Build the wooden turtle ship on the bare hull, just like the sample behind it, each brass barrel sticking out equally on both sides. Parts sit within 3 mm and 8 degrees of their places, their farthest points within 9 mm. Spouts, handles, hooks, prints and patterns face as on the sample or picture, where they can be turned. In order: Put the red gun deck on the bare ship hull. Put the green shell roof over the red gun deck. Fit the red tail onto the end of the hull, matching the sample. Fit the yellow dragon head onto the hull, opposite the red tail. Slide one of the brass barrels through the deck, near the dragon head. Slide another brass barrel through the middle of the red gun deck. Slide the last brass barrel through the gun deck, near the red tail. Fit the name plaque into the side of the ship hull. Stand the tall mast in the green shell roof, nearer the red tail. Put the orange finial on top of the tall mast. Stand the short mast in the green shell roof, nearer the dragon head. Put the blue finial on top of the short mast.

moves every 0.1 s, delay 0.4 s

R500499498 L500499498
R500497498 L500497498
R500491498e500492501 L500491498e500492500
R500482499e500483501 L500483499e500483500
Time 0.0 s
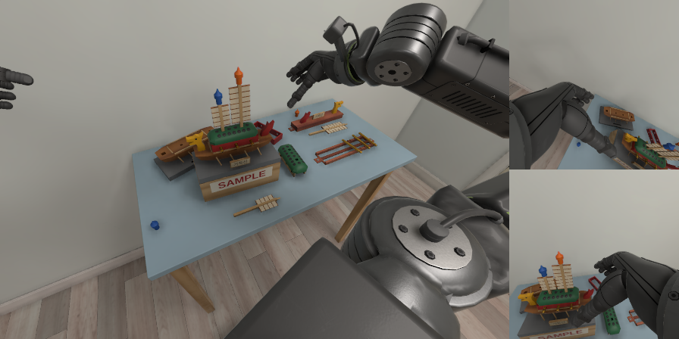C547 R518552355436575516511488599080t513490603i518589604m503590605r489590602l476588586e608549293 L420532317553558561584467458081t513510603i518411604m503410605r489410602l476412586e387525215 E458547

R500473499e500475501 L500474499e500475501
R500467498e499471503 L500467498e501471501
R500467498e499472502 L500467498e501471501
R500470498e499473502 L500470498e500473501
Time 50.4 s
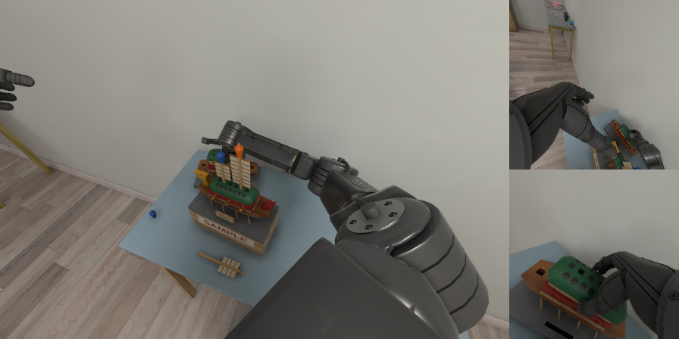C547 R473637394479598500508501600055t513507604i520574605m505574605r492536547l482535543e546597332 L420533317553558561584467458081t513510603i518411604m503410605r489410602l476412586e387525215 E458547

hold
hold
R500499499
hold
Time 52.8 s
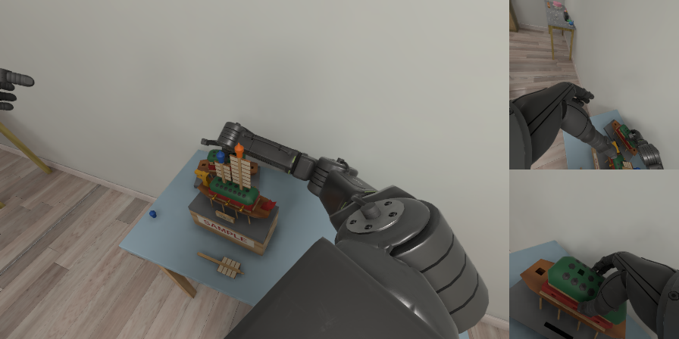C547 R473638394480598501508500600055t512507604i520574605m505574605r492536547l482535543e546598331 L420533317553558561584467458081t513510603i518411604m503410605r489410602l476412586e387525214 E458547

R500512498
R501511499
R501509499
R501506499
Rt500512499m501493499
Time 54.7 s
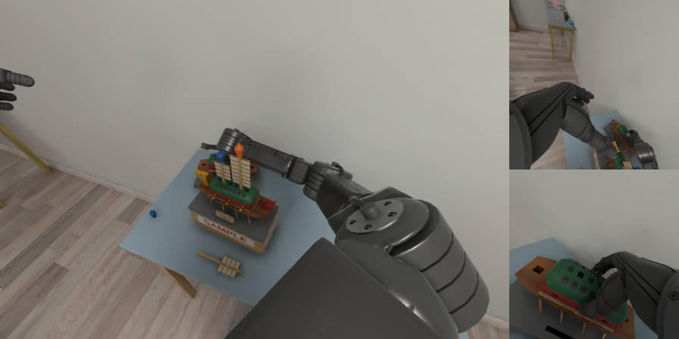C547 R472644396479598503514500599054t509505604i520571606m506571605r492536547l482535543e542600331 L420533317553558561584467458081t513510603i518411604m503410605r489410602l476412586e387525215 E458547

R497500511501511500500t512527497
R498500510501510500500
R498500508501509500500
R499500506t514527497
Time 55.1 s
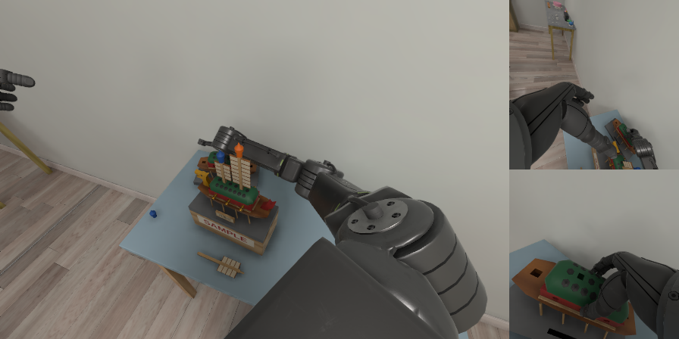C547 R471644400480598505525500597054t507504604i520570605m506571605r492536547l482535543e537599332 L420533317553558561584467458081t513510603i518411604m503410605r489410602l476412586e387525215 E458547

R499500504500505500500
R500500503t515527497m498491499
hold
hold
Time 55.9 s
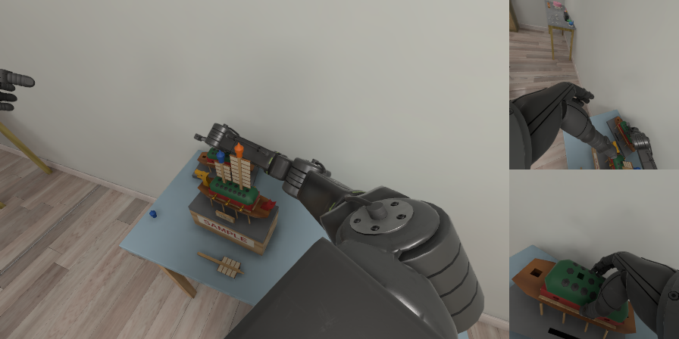C547 R469644403480598507537500593054t508504604i520570605m506572605r492536547l482535543e530599332 L420533317553558561584467458081t513510603i518411604m503410605r489410602l476412586e387525215 E458547

hold
hold
hold
hold
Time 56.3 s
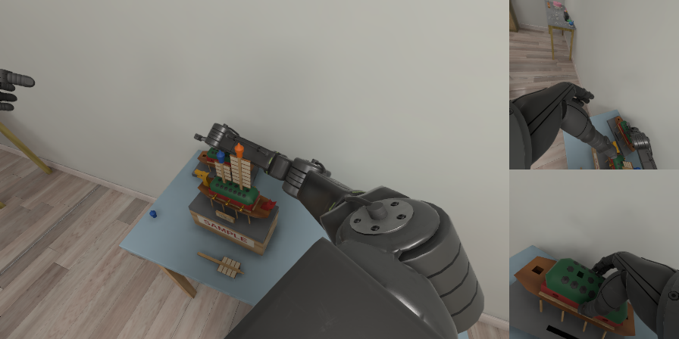C547 R469644403480598508537500593054t511505604i519571605m505572605r492536547l482535543e530599332 L420533317553558561584467458081t513510603i518411604m503410605r489410602l476412586e387525215 E458547

hold
R501500501500502500500t508525496i499490499m499490498
R501499502500503500500
R502499504500504500500
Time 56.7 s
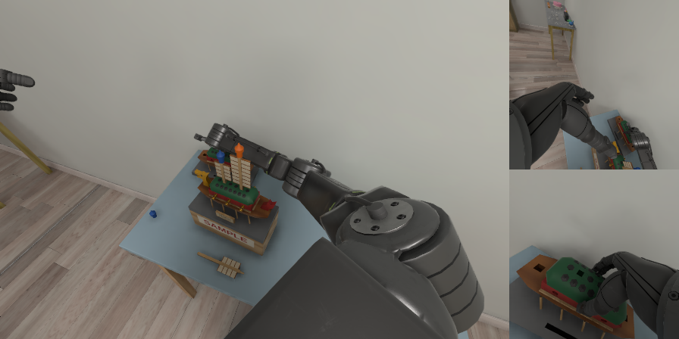C547 R470644403480598508537500593054t513505604i519572605m505572605r492536547l482535543e530599332 L420533317553558561584467458081t513510603i518411604m503410605r489410602l476412586e387525215 E458547

R503499505500504500500t506525497
R503500505500504500500
R503500504
R502500503501503500500
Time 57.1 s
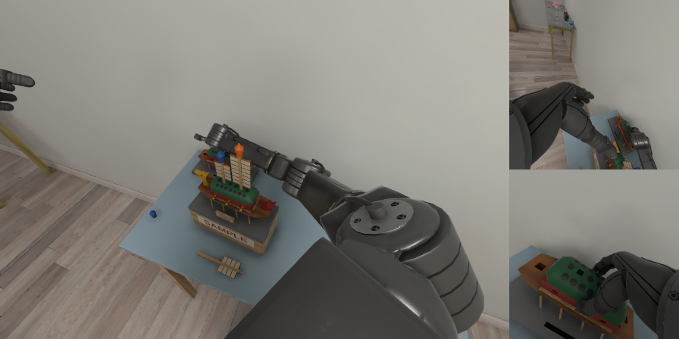C547 R470644404481598508538500592054t515505604i519572605m505572605r492536547l482535543e530599332 L420533317553558561584467458081t513510603i518411604m503410605r489410602l476412586e387525215 E458547

Rt505526497i499492500m500492499
R502500502
hold
Rt503526497
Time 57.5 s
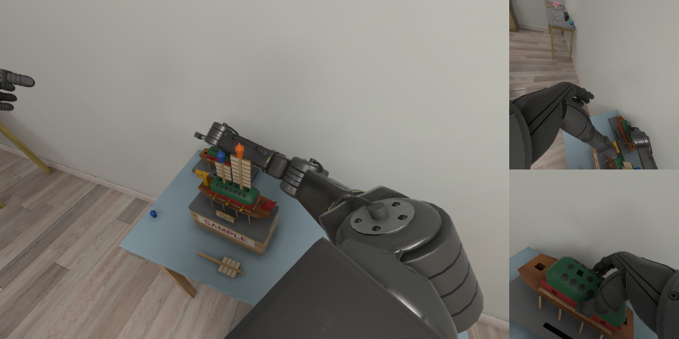C547 R470644405481598508540500591054t515505604i519571605m505571605r492536547l482535543e529598332 L420533317554558561584467458081t513510603i518411604m503410605r489410602l476412586e388525215 E458547

hold
Rt501519498i500493500m500493499
Rt501506500i500498500m500498500
Rt500499500i500501500m500501500
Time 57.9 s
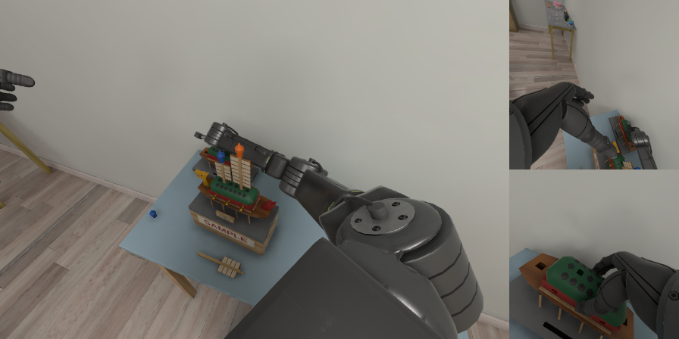C547 R470644405481598509542500591054t515505605i519572605m505571605r492536547l482535543e529598332 L420533317553558561584467458081t513510603i518411604m503410605r489410602l476412586e387525215 E458547

Rt500499500
Rt500499500i500502500m500502500
Rt500499500i500503500m500503500
Rt500496500i500506500m500506500r500499501l500500501
Rt499491500i500511500m500511500r500498503l500499503
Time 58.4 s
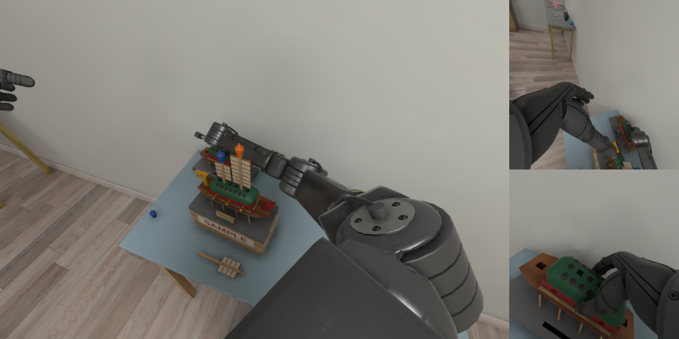C547 R470644405481598509542500591056t515503604i519572605m505572605r492536547l482535543e529598332 L420533317554558561584467458081t513510603i518411604m503410605r489410602l476412586e387525215 E458547

Rt498492500i500508500r500499505
Rt498497500i501504500r500499503l501499504
Rr500500502l501499503
R500499497r500500502l501499503
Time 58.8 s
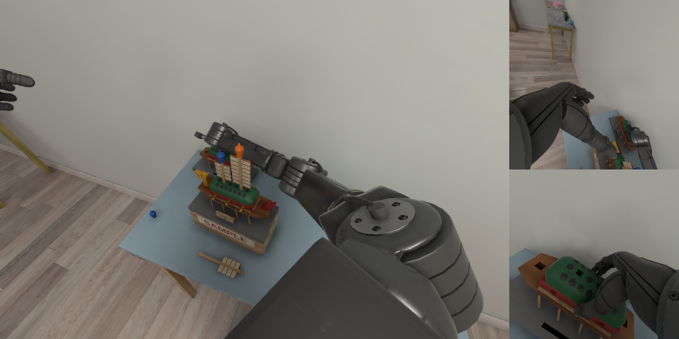C547 R470644405481598509543500591063t515500604i519576605m505575605r492535547l482535543e528598332 L420533317553558561584467458081t513510603i518411604m503410605r489410602l476412586e387525214 E458547

R499499496
R498499494r500500502
R498498493l500500501
R499493494r500500502
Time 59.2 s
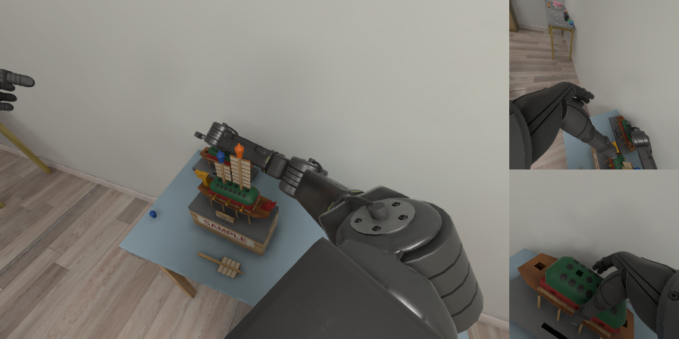C547 R470644405481598509543500591078t513493604i520584606m505584605r492534551l482533548e528598331 L420533317553558561584467458081t513510603i518411604m503410605r489410602l476412586e387525214 E458547

R501487496r499500502
R503479497e505492506
R503472498r500500501e511480514
R503473498e513472519
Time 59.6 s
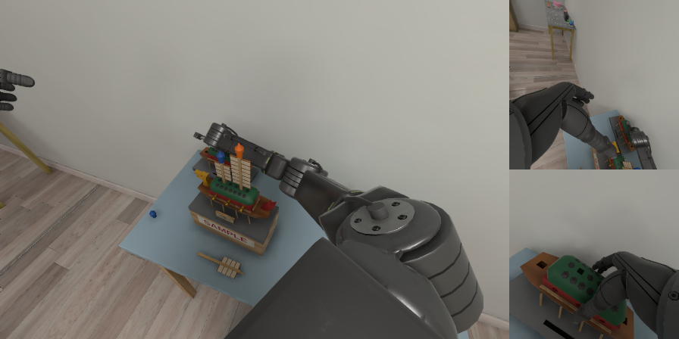C547 R470644404481598509543500591078t513494605i520584606m505584605r492534554l482532549e529598331 L420533317553558561584467458081t513510603i518411604m503410605r489410602l476412586e387525214 E458547

R503478498e512470518
R503487498e508478512
hold
hold
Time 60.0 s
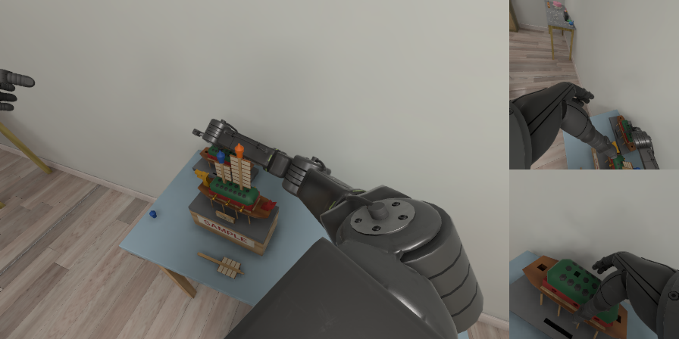C547 R470639403481598510543499590078t513494605i520584606m505584605r491534556l482532550e531596333 L420533317554558561584467458081t513510603i518411604m503410605r489410602l476412586e387525214 E458547

R501498499
hold
hold
R505500497499498501500t500505500i500495500m500494500
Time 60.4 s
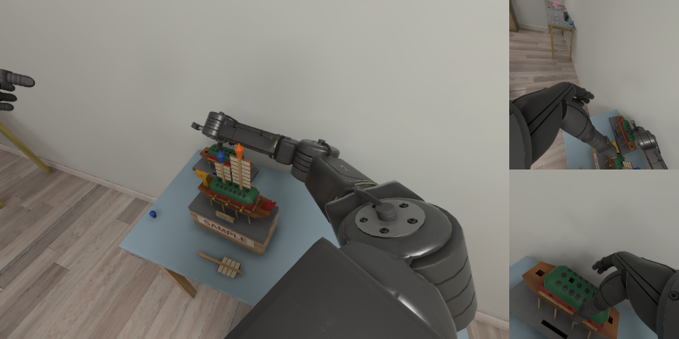C547 R471633403481598510543499590078t513494605i520584606m505584605r492534556l482532550e535589337 L420533317553558561584467458081t513510603i518411604m503410605r489410602l476412586e387525214 E458547

R510500495498496503500t500511500i500490500m500489500
R518501493497492507500t500511500i500490500m500488500
R525501490496489510500t500510500i500490500m500488500
R533503487495486512500t500511500i500490500m500488500
R539503485494484514500t500511500i500490500m500489500
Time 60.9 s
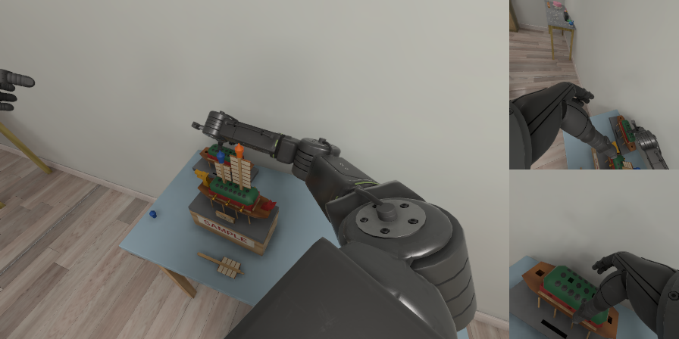C547 R471633403481598509542500591077t513494605i520584606m505584605r492534556l482532550e535588338 L420533317553558561584467458081t513510603i518411604m503410605r489410602l476412586e387525214 E458547

R544503483494483515500t500510500m500495500
R548504481493482516500t500503500i500494500m500496500
R552505479492482517500t500503500
R556505477492483517500t500504499i500495499m500496499r500500499
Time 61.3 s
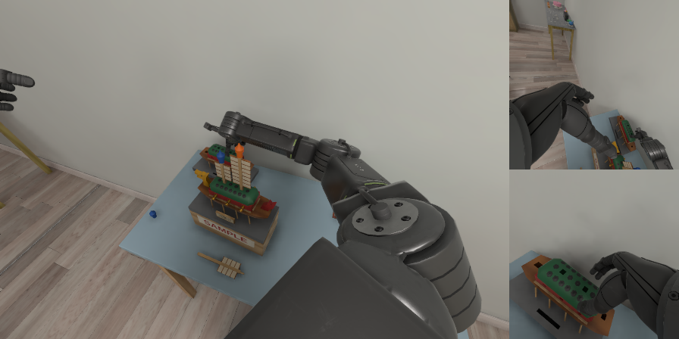C547 R478634400471596502532507595047t513509605i520569606m505567605r492534556l482532550e549588336 L420533317554558561584467458081t513510603i518411604m503410605r489410602l476412586e387525214 E458547

R559505475492485517500t500502500i500499500m500499500
R561505473492488515500t500501500
R560505473493492513500i500501500
R557505475493495510500m500501500
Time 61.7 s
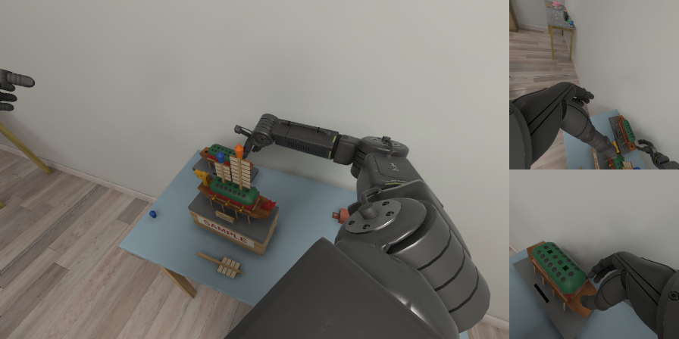C547 R490636395458590490513517598032t513517605i520561606m505561605r492534556l482532550e570582332 L420533317554558561584467458081t513510603i518411604m503410605r489410602l476412586e387525214 E458547

R556505475494498508500r500500501
R558506473495501506500e513461490
R557505474496504503500e514469486
R554503475498507501500e519482480
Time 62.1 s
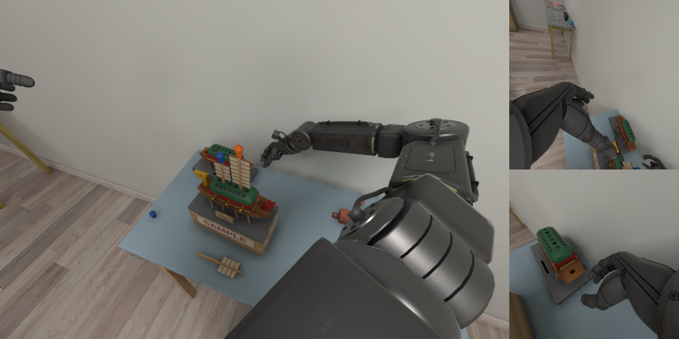C547 R511638385445578472491528596028t513519605i520559606m505559605r492534555l482532550e585566326 L420533317554558561584467458081t513510603i518411604m503410605r489410602l476412586e387525214 E458547

R548503475498507500500e521490476
R548503472498509499500e524494470
R551504467499511498500e527494462
R556503463500514496500e529493454
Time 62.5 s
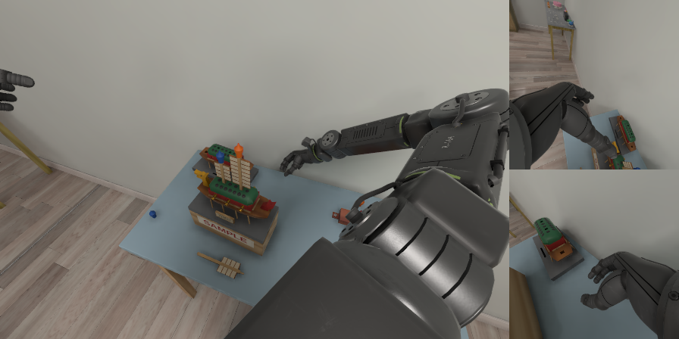C547 R529640376439572467488533594028t513519605i520559605m505560605r492534556l482532550e590552323 L420533317554558561584467458081t513510603i518411604m503410605r489410602l476412586e387525214 E458547

R558501461502516494500e528492449
R559499460505517493500
R558496460508518492500
R557493460511516493500
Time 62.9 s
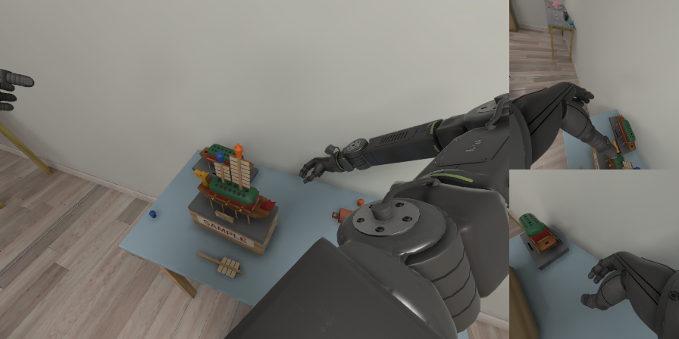C547 R545641369437572472498534594028t513519605i520559605m505560605r492534556l482532550e598548313 L420533317554558561584467458081t513510603i518411604m503410605r489410602l476412586e387525214 E458547

R557490461514514493500
R550491466514509494500
R540493473512505496500
R531496479510502498500
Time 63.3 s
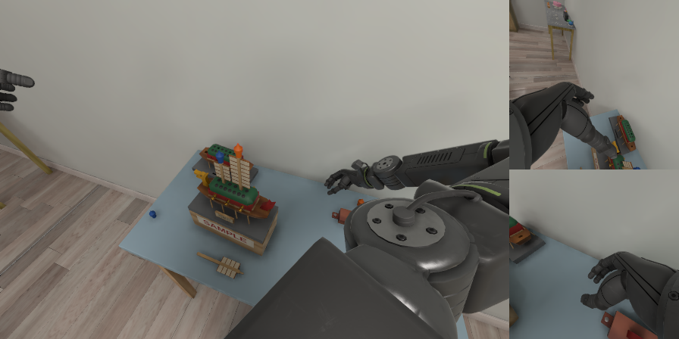C547 R564641357438578488518529594028t513519605i520559605m505560605r492534556l482532550e607545295 L420533317554558561584467458081t513510603i518411604m503410605r489410602l476412586e387525215 E458547

R526498483509500499500
R523499484508499499500e496523458
R519508487507501499500e496521475
R514519491505502499500e497522488
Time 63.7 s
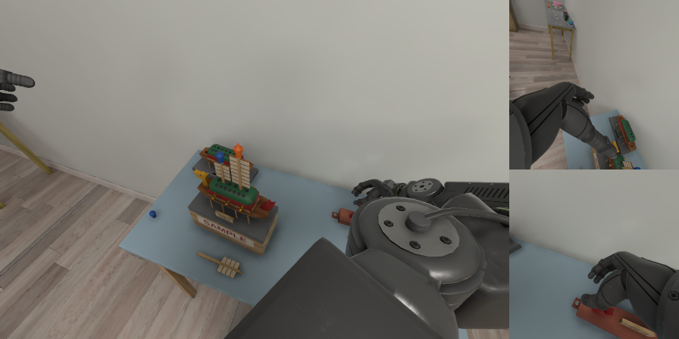C547 R582638347443582508532512594028t513519605i520559605m505560605r492534556l482532550e611547270 L420533317554558561584467458081t513510603i518411604m503410605r489410602l476412586e387525215 E458547

R506525496503503499500e498523497
R500525499e498523500
R497517500
hold
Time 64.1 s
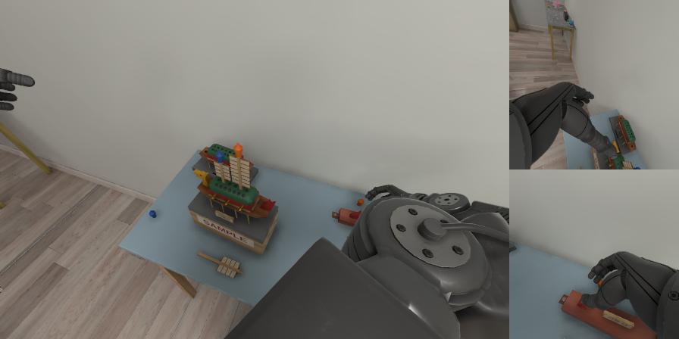C547 R590638342445582516532503595028t513519605i520559605m505560605r492534556l482532550e610555256 L420533317553558561584467458081t513510603i518411604m503410605r489410602l476412586e387525215 E458547

hold
hold
hold
hold
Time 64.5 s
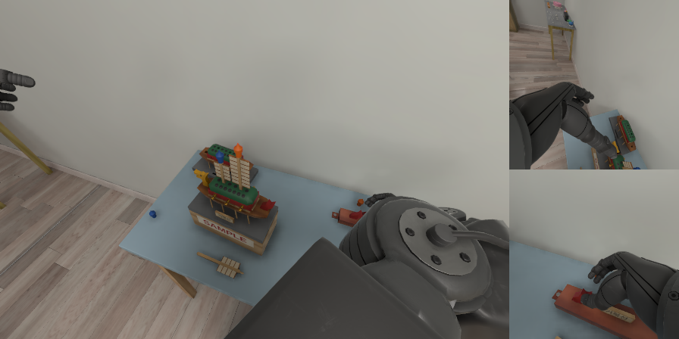C547 R591646342445581520534500594028t513519605i520559605m505560605r492534556l482532550e610563255 L420533317553558561584467458081t513510603i518411604m503410605r489410602l476412586e387525215 E458547

hold
hold
R500499500
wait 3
R498504500
R495508500
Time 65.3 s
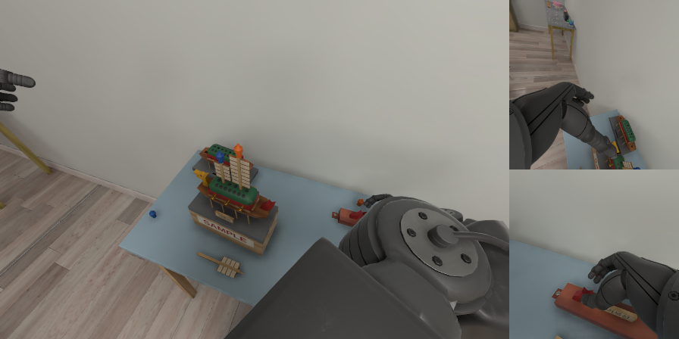C547 R591647342446582520534500594028t513519605i520559605m505560605r492534556l482532550e610564255 L420533317553558561584467458081t513510603i518411604m503410605r489410602l476412586e387525215 E458547

R492514500500500499500
R491517500500501499500
R492517501
R493515501
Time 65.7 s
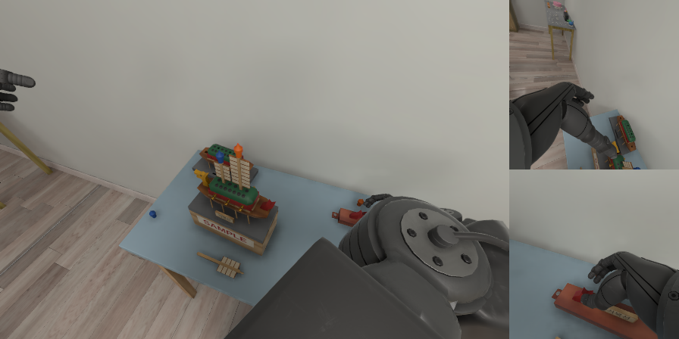C547 R591647342446582520534500594028t513519605i520559605m505560605r492534556l482532550e610564255 L420533317553558561584467458081t513510603i518411604m503410605r489410602l476412586e387525215 E458547

R494512501
R495510500
R497507500
hold
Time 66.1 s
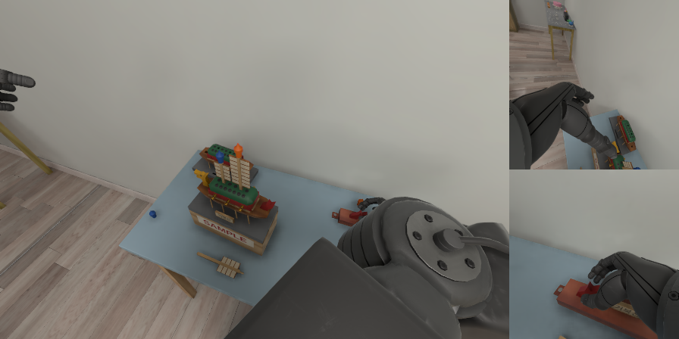C547 R588653342446582520535500594028t513519605i520559605m505560605r492534556l482532550e609568256 L420533317553558561584467458081t513510603i518411604m503410605r489410602l476412586e387525215 E458547

hold
hold
hold
Rt500506500i500495500m500495500
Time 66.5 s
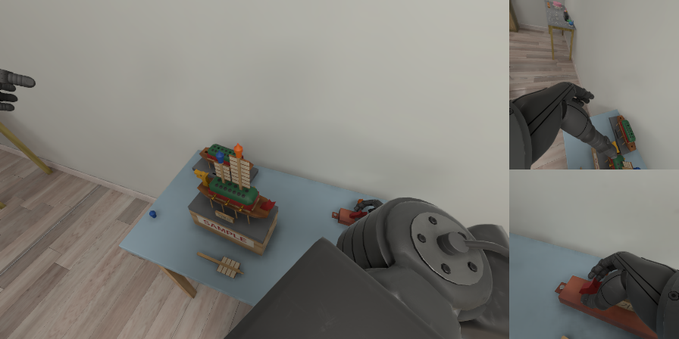C547 R586657343446582520535500594028t513519605i520559605m505560605r492534556l482532550e609572257 L420533317553558561584467458081t513510603i518411604m503410605r489410602l476412586e387525215 E458547

hold
Rt500506500i500495500m500495500
Rt500505500i500495500m500495500
Rt500505500i500495500m500495500
Rt500505500i500495500m500495500
Rt500505500i500494500m500495500
